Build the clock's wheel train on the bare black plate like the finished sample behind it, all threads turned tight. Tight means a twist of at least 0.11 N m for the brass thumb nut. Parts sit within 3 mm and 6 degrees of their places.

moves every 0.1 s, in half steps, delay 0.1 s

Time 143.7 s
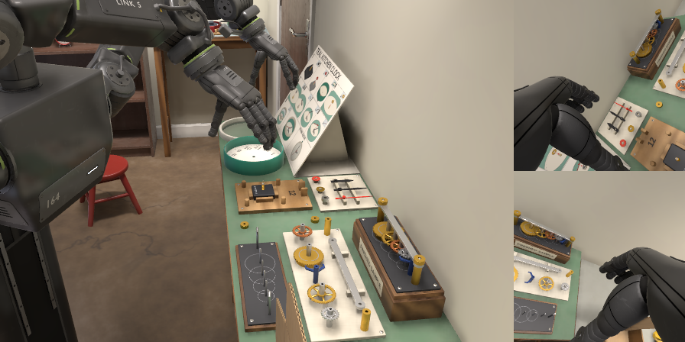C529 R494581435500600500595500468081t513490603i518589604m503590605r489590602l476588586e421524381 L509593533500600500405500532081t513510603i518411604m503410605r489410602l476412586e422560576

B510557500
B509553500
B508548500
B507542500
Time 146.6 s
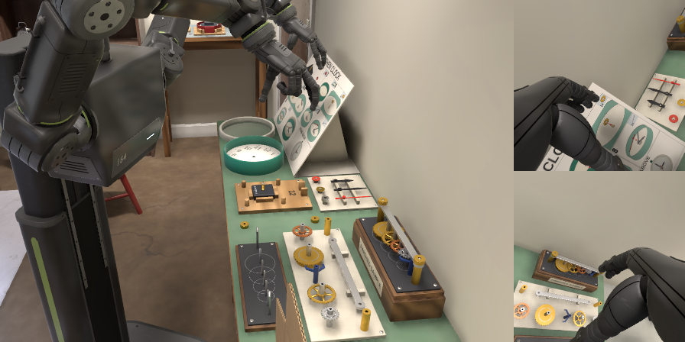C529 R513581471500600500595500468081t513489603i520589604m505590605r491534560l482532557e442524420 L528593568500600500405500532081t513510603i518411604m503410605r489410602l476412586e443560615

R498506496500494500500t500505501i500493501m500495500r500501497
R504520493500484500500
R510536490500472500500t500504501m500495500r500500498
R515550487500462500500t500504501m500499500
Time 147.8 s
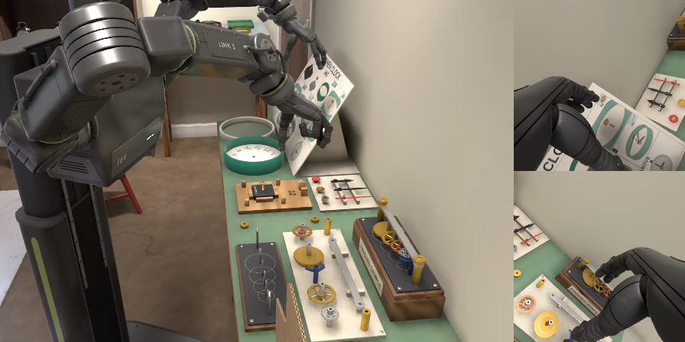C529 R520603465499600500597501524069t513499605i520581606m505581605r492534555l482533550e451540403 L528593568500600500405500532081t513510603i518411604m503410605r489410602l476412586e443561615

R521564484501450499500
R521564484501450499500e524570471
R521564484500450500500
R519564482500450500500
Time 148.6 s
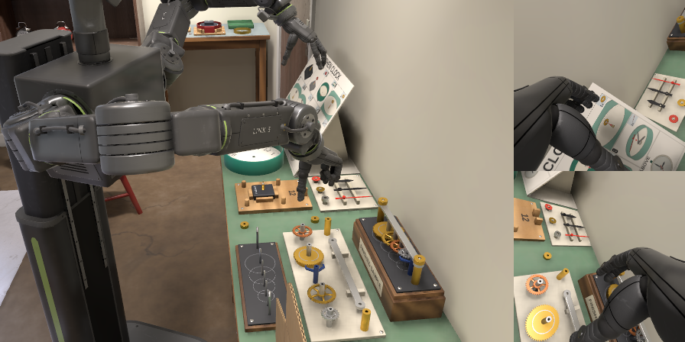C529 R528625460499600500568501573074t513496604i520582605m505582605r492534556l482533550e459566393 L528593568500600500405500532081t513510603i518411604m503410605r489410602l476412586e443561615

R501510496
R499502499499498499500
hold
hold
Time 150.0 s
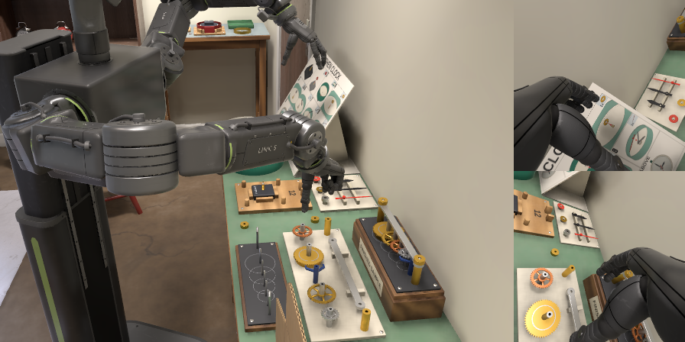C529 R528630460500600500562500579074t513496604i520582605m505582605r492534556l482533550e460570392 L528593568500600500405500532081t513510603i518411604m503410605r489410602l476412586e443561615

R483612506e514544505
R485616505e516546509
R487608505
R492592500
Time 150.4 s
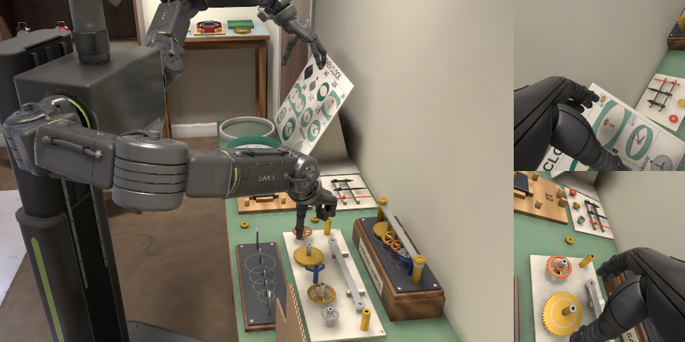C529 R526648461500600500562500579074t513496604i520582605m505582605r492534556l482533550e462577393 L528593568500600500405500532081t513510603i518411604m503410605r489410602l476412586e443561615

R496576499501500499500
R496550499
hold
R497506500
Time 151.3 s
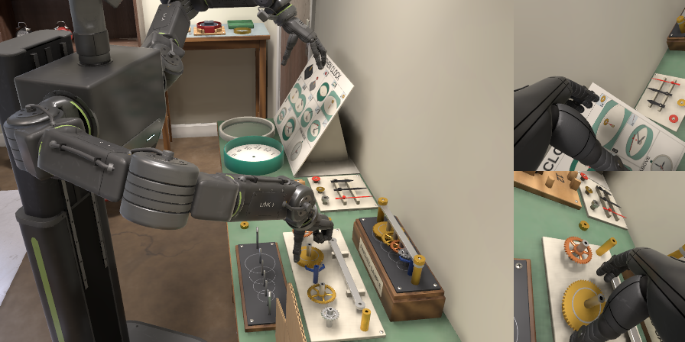C529 R525661461500600500562500579074t513496604i520582605m505582605r492534556l482533550e464585395 L528593568500600500405500532081t513510603i518411604m503410605r489410602l476412586e443561614

R497526497t500512500i500488500m500488500
R497518497t500511500i500489500m500489500
Rt500503500i500501500m500499500
R499504499t500508500i500500501m500498499r500500498l500500498
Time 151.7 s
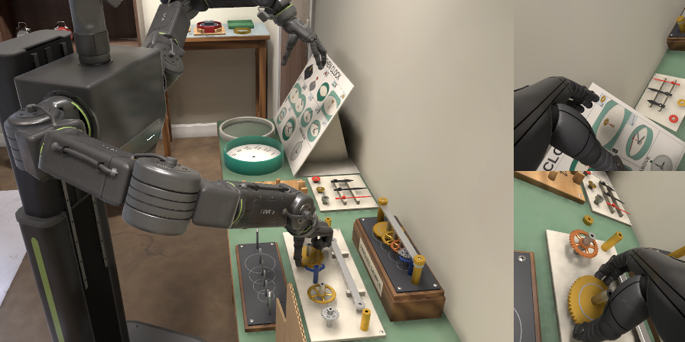C529 R525665461500600500562500579058t513504604i520573605m505574605r492534556l482533550e465587395 L528593568500600500405500532081t513510603i518411604m503410605r489410602l476412586e443561614

Rt500510500i500499500m500497499
Rt500511500i500495500m500494500r500500497l501500498
Rm500493500l501500498
Rr500500498
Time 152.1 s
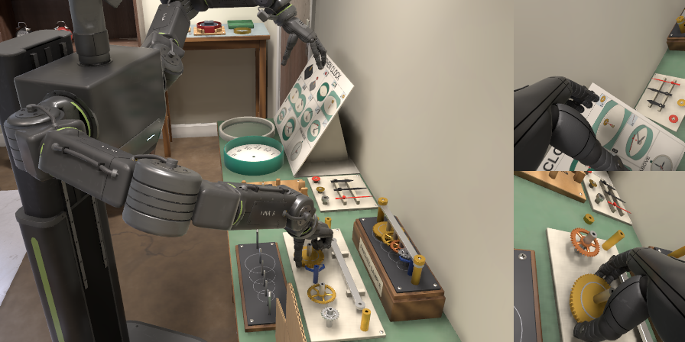C529 R526665461500600500562500579057t513505604i520574606m505575605r492534553l482533548e465588395 L528593568500600500405500532081t513510603i518411604m503410605r489410602l476412586e443561614

Rr500500498l500500498
R496488499r500500498l500500498e500490500
R496468499e499476499
R496448499r500500498l500500498
R491436497
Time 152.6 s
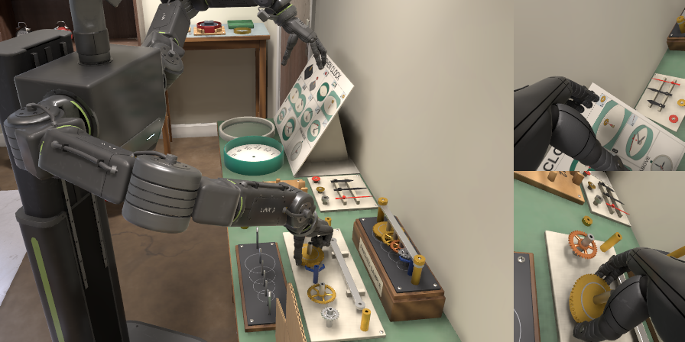C529 R526663461500600500562500579057t513505604i520574606m505574605r492533550l482533545e465586395 L528593568500600500405500532081t513510603i518411604m503410605r489410602l476412586e443561615

R471434493t500510500i499495500m500493500r500501498l500501499
R439440487
R407454479e450444457
R385474477e442456451
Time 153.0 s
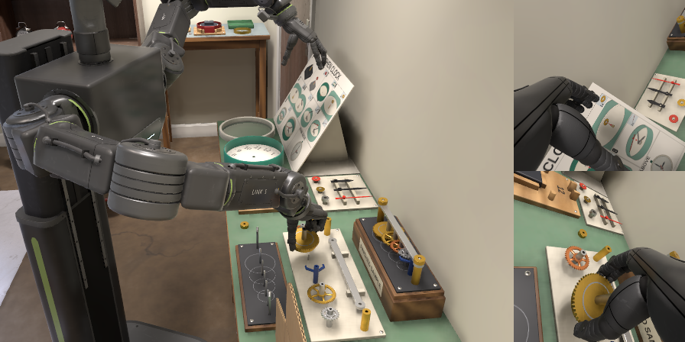C529 R520653459500600500562500579055t513506605i520572606m505573606r492534548l482534544e461579392 L528593568500600500405500532081t513510603i518411604m503410605r489410602l476412586e443561615

R386492479m500495499r499501499l500501499
R402504482
R430510487
R460512493
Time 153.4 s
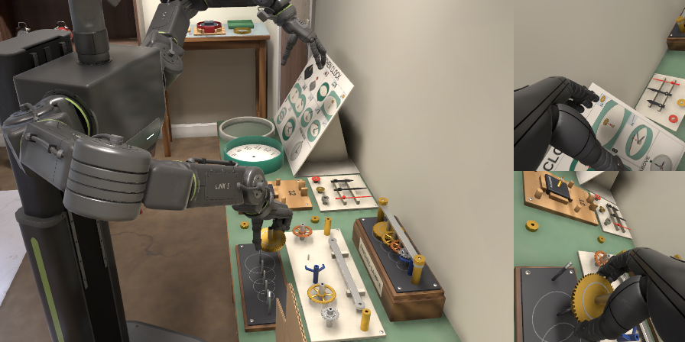C529 R503651456501600500562499579055t513506605i520572606m505573605r491535547l482535543e452574383 L528592568500600500405500532081t513510603i518411604m503410605r489410602l476412586e443561615

R481512496
hold
hold
hold
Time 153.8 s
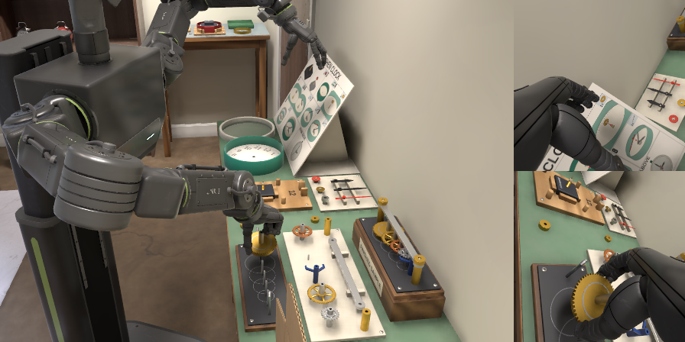C529 R499653456500600500562500579055t513506605i520572606m505573605r491535547l482535543e449575381 L528593568500600500405500532081t513510603i518411604m503410605r489410602l476412586e443561615

hold
R497500500493500499500
R494502503482500499500
R494504503479500499500
R494508503484500499500
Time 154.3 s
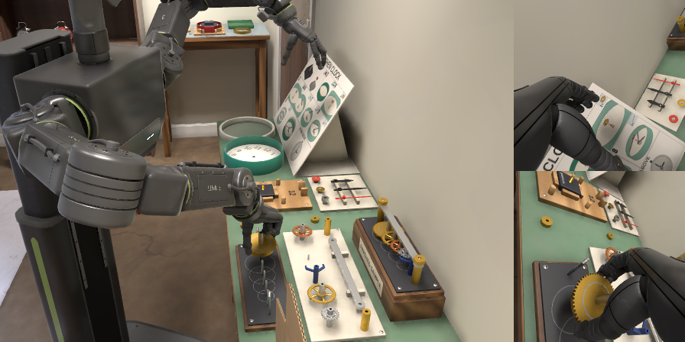C529 R499653456500600495562504579055t513506605i520572606m505573605r491535547l482535543e450575382 L528592568500600500405500532081t513510603i518411604m503410605r489410602l476412586e443561615

R496510502
R497512500
R497514497
R499514499
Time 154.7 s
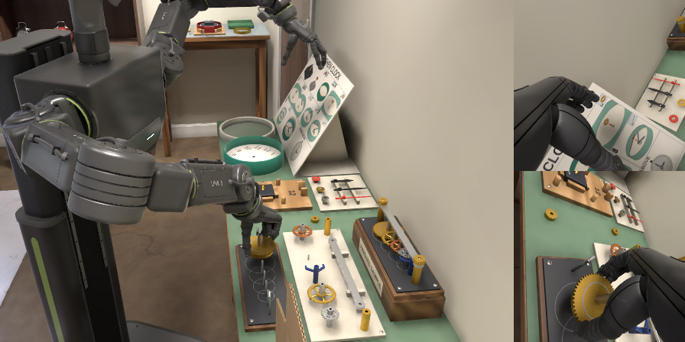C529 R499655456500599490562508578055t513506605i520572606m505573605r491535547l482535543e452575384 L528593568500600500405500532081t513510603i518411604m503410605r489410602l476412586e443561615

R497514500
R497514500
R497514500t499511499r500501499
R499512499
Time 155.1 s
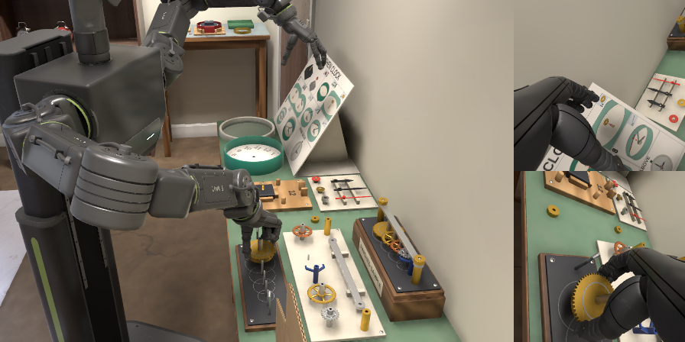C529 R499658456500599490562508578054t513506605i520572606m505573605r491535547l482535543e453577384 L528593568500600500405500532081t513510603i518411604m503410605r489410602l476412586e443561615

R499512499
R499512499
R497514500
R499514499
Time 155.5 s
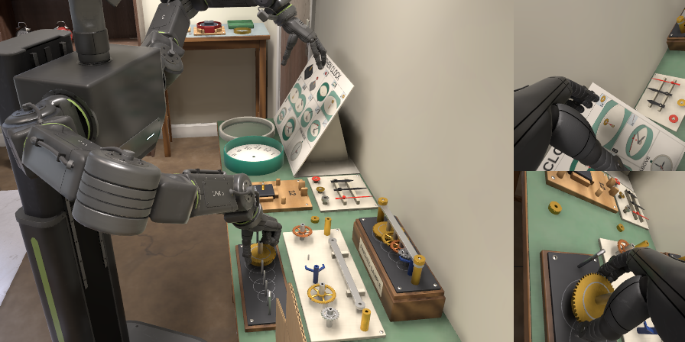C529 R499660456500599490562508578054t512506604i520572606m505573605r491536547l482535543e453579384 L528593568500600500405500532081t513510603i518411604m503410605r489410602l476412586e443561615

R499514499e507506507
R499514499
R497514500
hold
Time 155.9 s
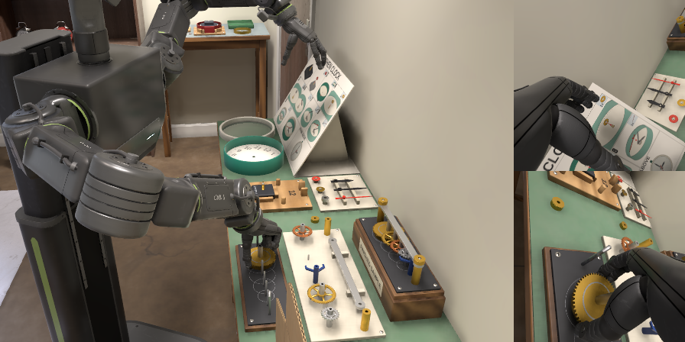C529 R499663456500599490562508578054t512506604i520572606m505573605r491536547l482535543e454580384 L528593568500600500405500532081t513510603i518411604m503410605r489410602l476412586e443561615

R497506497
R499498499
hold
R499498499
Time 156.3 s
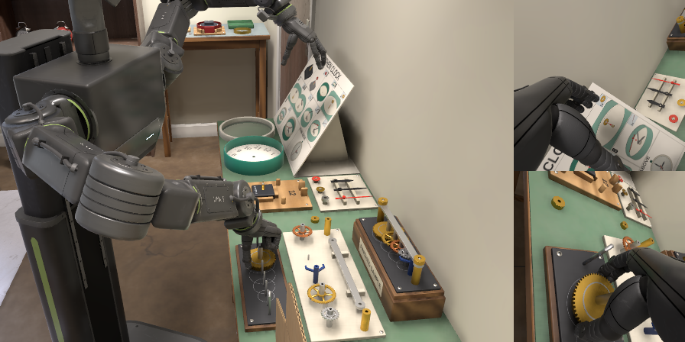C529 R499663456500600490562508578054t512506604i520572606m505573605r491536547l482535543e454581384 L528593568500600500405500532081t513510603i518411604m503410605r489410602l476412586e443561615

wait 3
Rt501507500i500498500m500496500
Rt500502500i500499500m500499500
R499496499t500499500i500501500m500501500
R499494499t499499500i500502500m500502500
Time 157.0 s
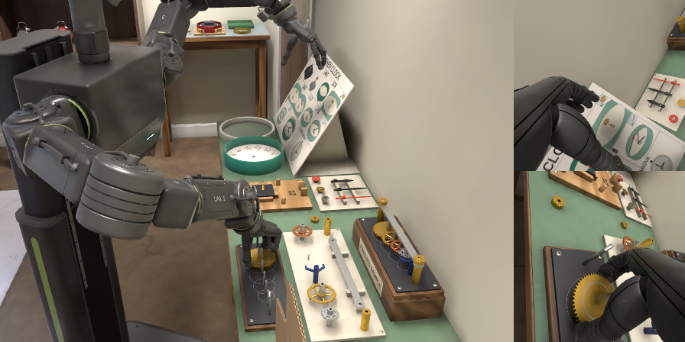C529 R499663456500599490562508578055t513505604i520573606m505573605r491536547l482535543e454581384 L528593568500600500405500532081t513510603i518411604m503410605r489410602l476412586e443561615

R496478499t500498500i500502500m500502500
R496460499t499500500i500501500m500501500
R496436499t500496500i500504500m500503500
R500424497500502500500t500504500i500498500m500498500r500498509l501498507
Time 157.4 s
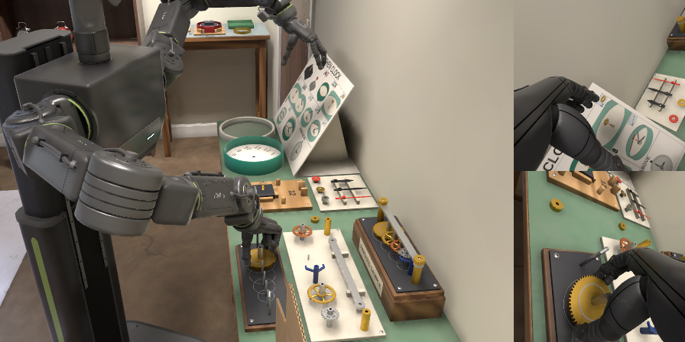C529 R499660456500599490562508578060t512503604i520575606m505576605r491536547l482535543e454579384 L528593568500600500405500532081t513510603i518411604m503410605r489410602l476412586e443561615

R510436490500508500500t501510500i500492500m500492500
R523456478501518499500t501513500i500489500m500488500
R538480465504530498500t500512500i500489500m500488500r500500502l500500502
R549492456506538497500t500510500i500488500m500488500e490504490
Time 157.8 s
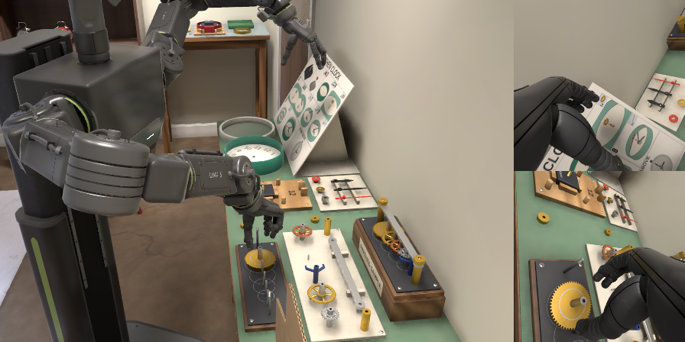C529 R500650455500599490565508576046t513511604i520569606m505569606r491534555l482533549e451572383 L528593569500600500405500532081t513510603i518411604m503410605r489410602l476412586e443561615

R555498450506544497500t500509500i500492500m500492500
R557498447506546497500t500503499i500497499m500497499
R557498447506546497500t500499500i500497500m500498500
R556498448506546497500t499500500i500499500m500499500
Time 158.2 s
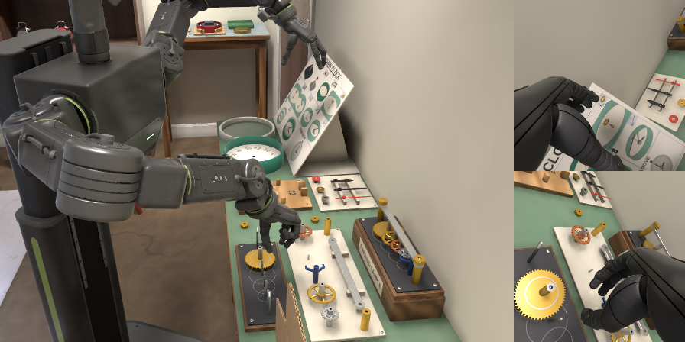C529 R509649447499600493581505558024t513521604i520558605m505558605r492534555l482533550e449573382 L528593568500600500405500532081t513510603i518411604m503410605r489410602l476412586e443560615

R556498448506546497500t500503500i500497500m500498500
R556500448506546497500t500501500m500498500e507510504
R557500447506546497500t500501500
R555506450504544496500t501505499i499497499m500497499r500500499l500500499
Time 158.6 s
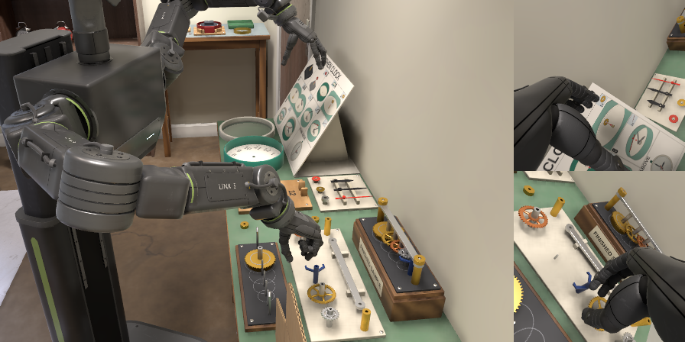C529 R519649438499600497594502535021t513522604i520556605m505556605r492534555l482533550e449576381 L528593568500600500405500532081t513510603i518411604m503410605r489410602l476412586e443560615

R545520460503536497500t500501500i500499500m500499500r501500500l500499500
R531534469503526497500t500504499i500498499m500498499r500500499l500500499
R516530482t500499501i500501501m500501501r500500501l500500501
R505518491
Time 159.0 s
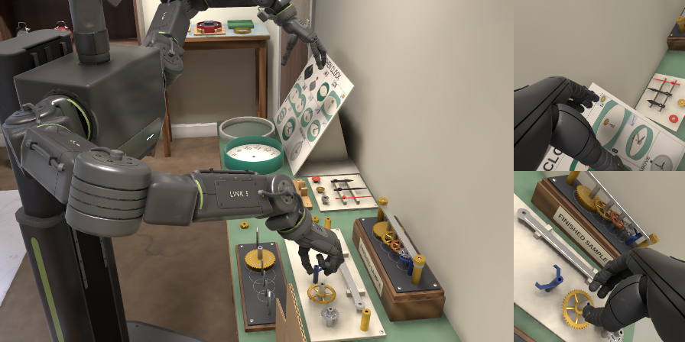C529 R528652431499600499599501513017t513525604i520554605m505554605r492534555l482532550e452579382 L528593568500600500405500532081t513510603i518411604m503410605r489410602l476412586e443561615

hold
hold
hold
R499508499
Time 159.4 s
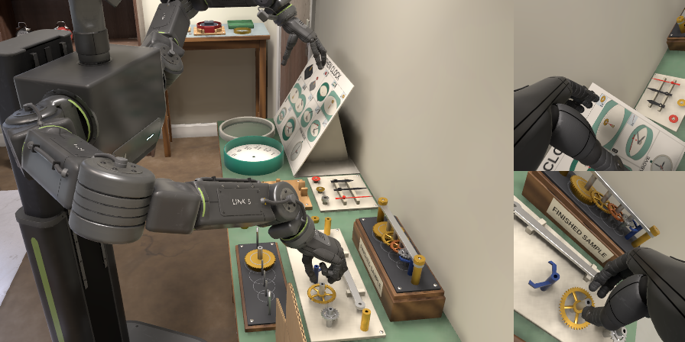C529 R529654430500600500599500511019t513524605i520555606m505555606r492534556l482533550e452581382 L528593568500600500405500532081t513510603i518411604m503410605r489410602l476412586e443561615

R500518500500502500500t500504500i500496500m500496500
R500524500t500506500i500493500m500494500
R497526500t500506500m500494500
Rt500503499i500497499m500498499
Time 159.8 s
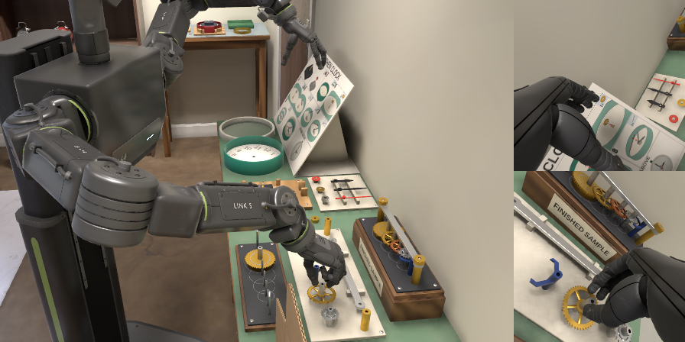C529 R529657430500600500599500510010t513528605i520550606m505551606r492534556l482533550e453582383 L528593568500600500405500532081t513510603i518411604m503410605r489410602l476412586e443561615

Rt500505498i500496498m500497498r500500498l501500498
R499502499t500502500i500499500m500498500r500500499l501500500
Rt500502500i500499500m500498500
Rt500503499i500499500m500498499r500500499l500500499
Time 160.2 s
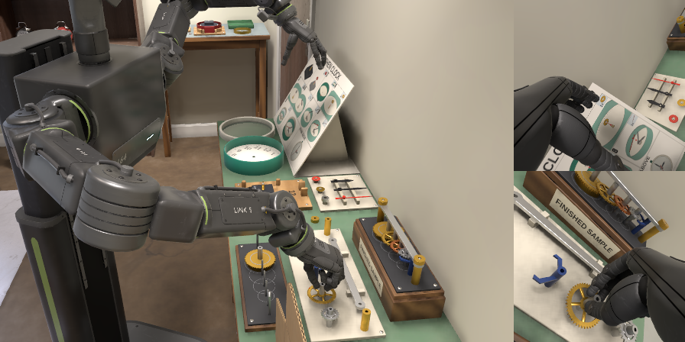C529 R529659430500600500599500510005t513530604i520547605m505549605r492534555l482533550e453584383 L528593568500600500405500532081t513510603i518411604m503410605r489410602l476412586e443561615

Rt500504499i500498500m500497499r500500498l500500498
hold
Rr500500498l500500498
R496488499
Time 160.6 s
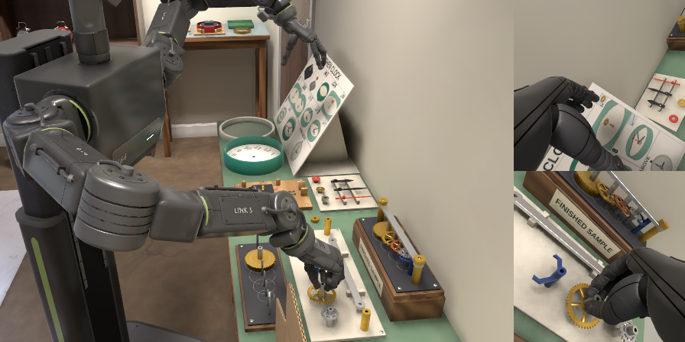C529 R529659430500600500599500510003t513531604i520545605m505548606r492534553l482533548e453584383 L528593568500600500405500532081t513510603i518411604m503410605r489410602l476412586e443561615

R497468500t499502499r500501499l500501499
R494446500m500498499e490462496
R487428505t499501500
R464428518r500500501l500500501
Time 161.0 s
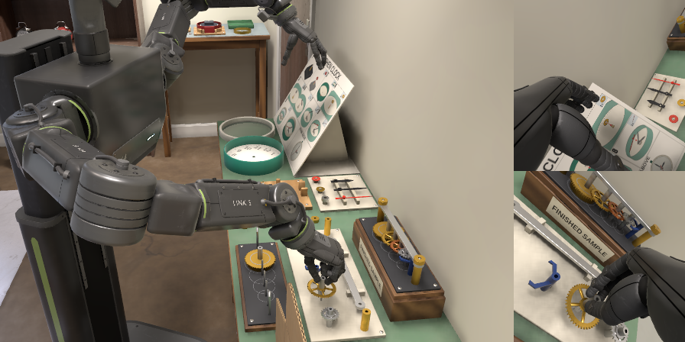C529 R529654430500600500599500510004t513531604i520545605m505548606r492534552l482534547e452582383 L528593568500600500405500532081t513510603i518411604m503410605r489410602l476412586e443561615

R431440539t500501500i500501500
R400462555r500500501
R379480565m500499500r500500501l500499501e475492483
R382494562e485496489
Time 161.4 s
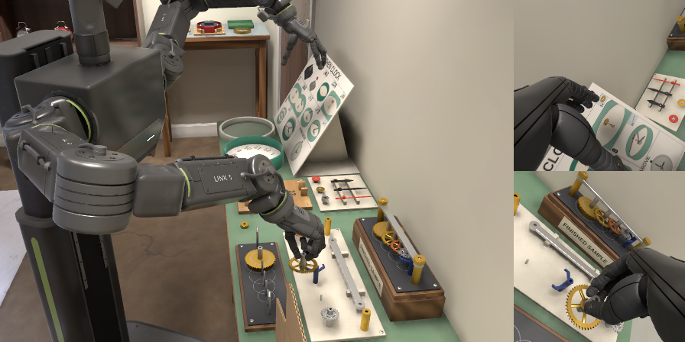C529 R517644437500600500599500510005t513530605i520546605m505548605r492534553l482533548e448576380 L528593568500600500405500532081t513510603i518411604m503410605r489410602l476412586e443561615

R397504558r500500501e499502499
R427512541
R456514524
R481512509t500501500l501500501
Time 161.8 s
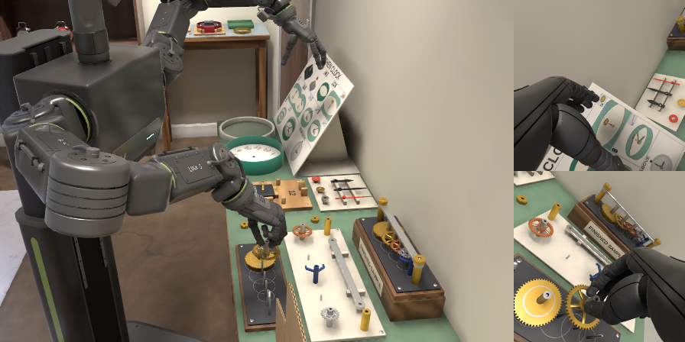C529 R502645446500600499599500510005t513530605i520546605m505549606r492534554l482533548e446576379 L528593568500600500405500532081t513510603i518411604m503410605r489410602l476412586e443561615

hold
hold
hold
hold
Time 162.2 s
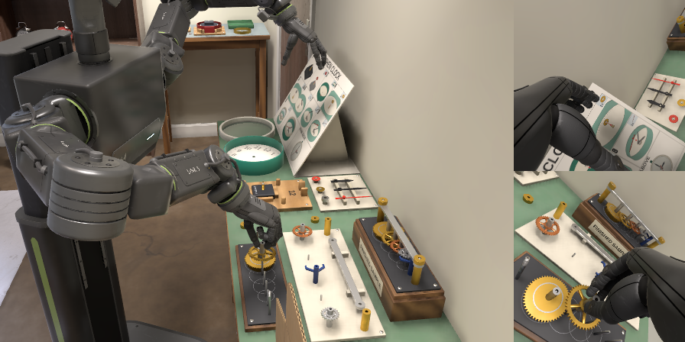C529 R501646447500600500599500510005t513530605i520546605m505549606r492534554l483533549e447577379 L528593568500600500405500532081t513510603i518411604m503410605r489410602l476412586e443561615

hold
R500498500
R499500501
R499506501
R499510501r500500501
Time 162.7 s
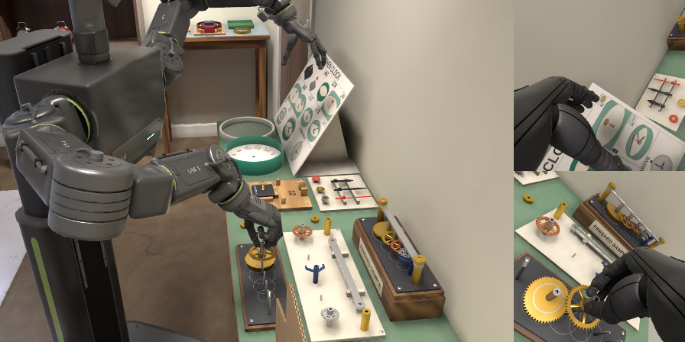C529 R501646447500600500599500510005t513530605i520546605m505549606r492534554l483533549e447577379 L528593568500600500405500532081t513510603i518411604m503410605r489410602l476412586e443561615

R499514499
R497514497
R497514497
R497514497
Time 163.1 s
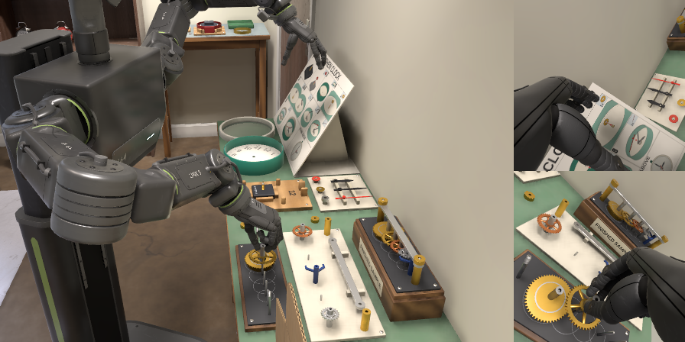C529 R501649447500600500599500510005t513530605i520546605m505549606r492534555l483533549e447579379 L528593568500600500405500532081t513510603i518411604m503410605r489410602l476412586e443561615

R497512497
R497512497
R496512499
R496514499
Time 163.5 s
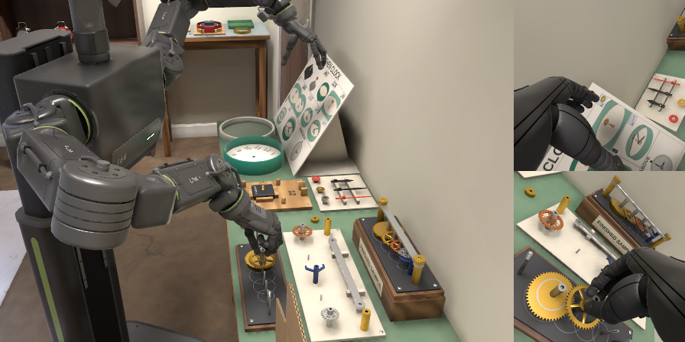C529 R501651447500600500599500510005t513530605i520546605m505549606r492534555l483533549e448580379 L528593568500600500405500532081t513510603i518411604m503410605r489410602l476412586e443561615

R496514499
R499514499
R499514499
R499514499
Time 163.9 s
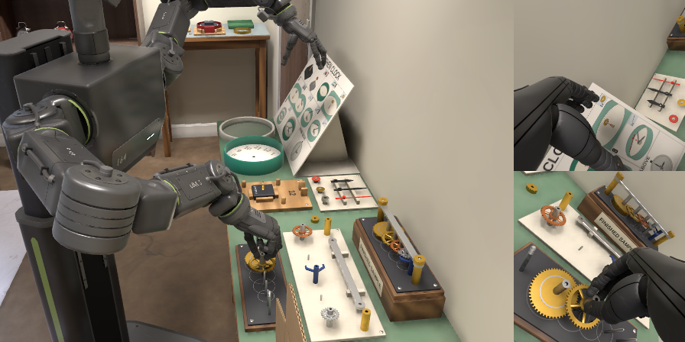C529 R501654447500600500599500510005t513530605i520546605m505549606r492534555l483533549e448582379 L528593568500600500405500532081t513510603i518411604m503410605r489410602l476412586e443561615

R497514500
R497514500
R497510500
R499506499m500499499
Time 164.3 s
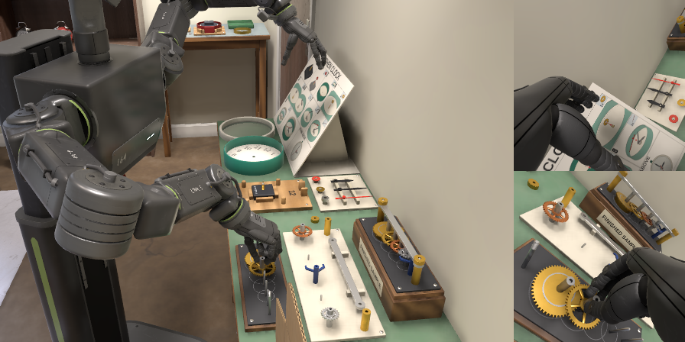C529 R500656447500600500599500510005t513530605i520546605m505548606r492534555l483533549e448584380 L528593568500600500405500532081t513510603i518411604m503410605r489410602l476412586e443561615

hold
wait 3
R497498500t500501500m500500501
R497496500t500499500i500501500m500501500
R499494499t500498500i500502500m500502500e501490501
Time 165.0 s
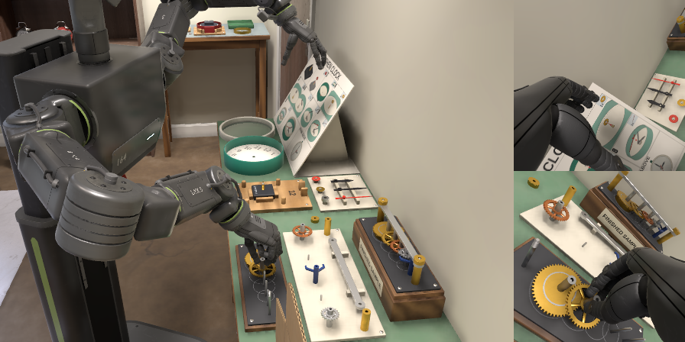C529 R501657447500600500599500510005t513530605i520546605m505549606r492534555l483533549e448585380 L528593568500600500405500532081t513510603i518411604m503410605r489410602l476412586e443561615

R499478499t500497500i500503500m500503499e500482503
R499462501t500497500i500504500m500503500e499470501
R508456512t500495500i500507500m500505500
R519460529
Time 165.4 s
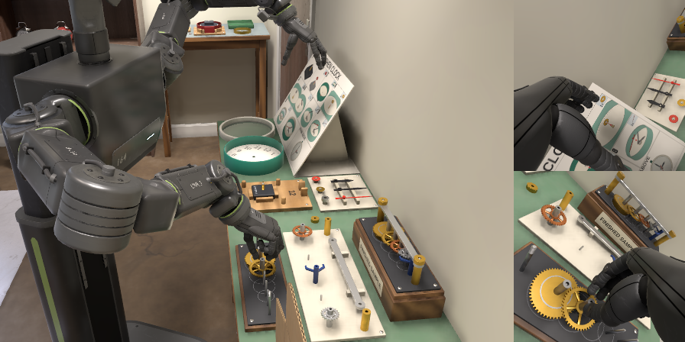C529 R501653447500600500599500510012t513526605i520550605m505552605r492534555l483533549e448582380 L528593568500600500405500532081t513510603i518411604m503410605r489410602l476412586e443561615

R539474558
R555488581l500500501e578494569
R566496599e590502589
R572500605e586504596
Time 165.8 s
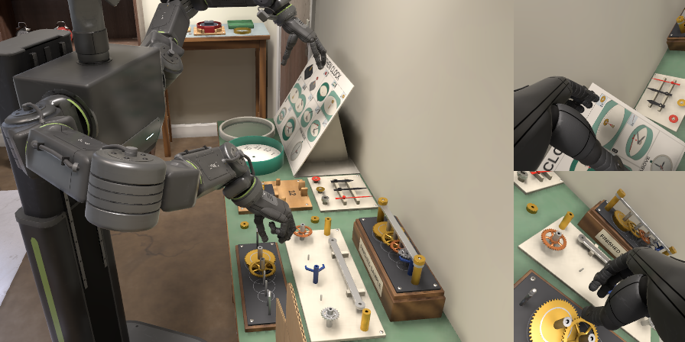C529 R508649457500600500599500510019t513523605i520555605m505555605r492534555l482533550e456579386 L528593568500600500405500532081t513510603i518411604m503410605r489410602l476412586e443560615

R571500606e577508599
R567504601e567512601
R551518580
R535532554
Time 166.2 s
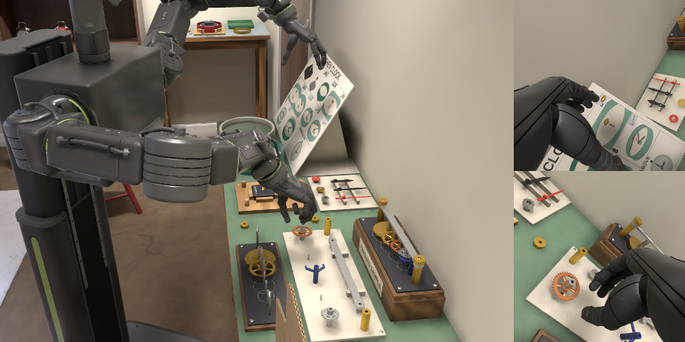C529 R520649474499600499599501510020t513523605i520555605m505555605r492534555l482533550e470580403 L528593569500600500405500532081t513510603i518411604m503410605r489410602l476412586e443560615

R517530526501498499500
hold
hold
hold
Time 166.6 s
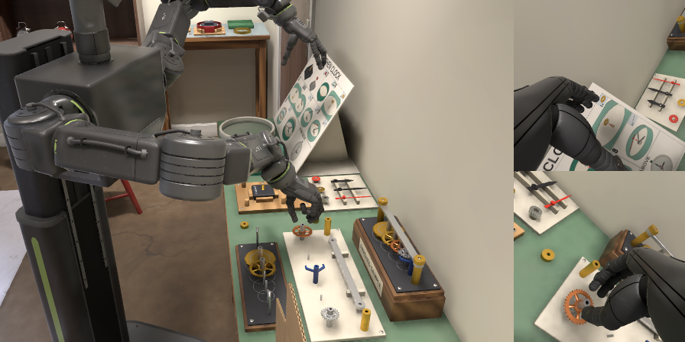C529 R524654479499600500599501511020t513523605i520555605m505555605r492534555l482533550e474584410 L528593568500600500405500532081t513510603i518411604m503410605r489410602l476412586e443561615

hold
hold
R497508500
R497518500t500505500i500497500m500497500
R497524500t500507500i500495500m500494500
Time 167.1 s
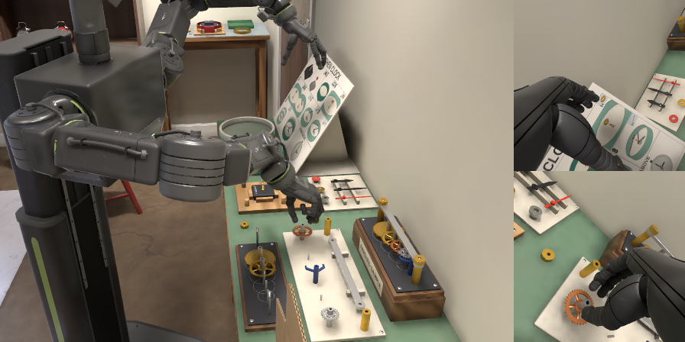C529 R524655479500600500599500511019t513523605i520555605m505555605r492534555l482533550e474584410 L528593568500600500405500532081t513510603i518411604m503410605r489410602l476412586e443561615

R497526500t500507500i500495500
R497518500t500503499
Rt500506498i500497499m500497499l500500499
Rt500506498r500500498l500500498
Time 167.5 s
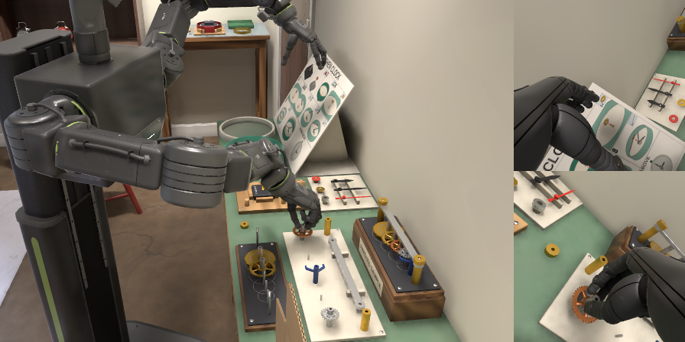C529 R524658479500600500599500511007t513530605i520549605m505550606r492534555l482533550e474587410 L528593568500600500405500532081t513510603i518411604m503410605r489410602l476412586e443561615

hold
Rt500503499m500497499r500500498l500500498
Rr500500498
Rl500501498
hold
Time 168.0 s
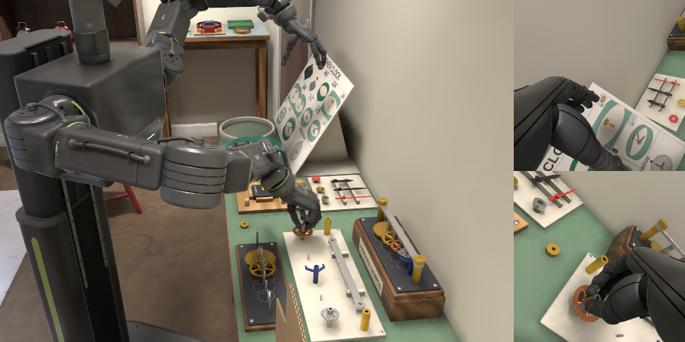C529 R524659479500600500599500511004t513532604i520548604m505550605r492534552l482533547e474587410 L528593568500600500405500532081t513510603i518411604m503410605r489410602l476412586e443561615

R499488499
R499468499
R497450497e495464493
R494438495
